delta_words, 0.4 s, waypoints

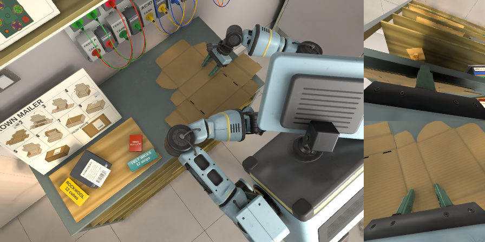R 73 1147 609, -50 81 -31, -54 -1 84, 51. L 168 1147 368, -34 86 38, -74 0 -67, 0. Base. Camera 1165, -4 95 29, 100 4 0

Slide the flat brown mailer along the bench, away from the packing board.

R right 1 down 10 tipright 1 open 1 L left 8 up 35 away 9 tipnear 1 tipright 1 open 1 B500500500
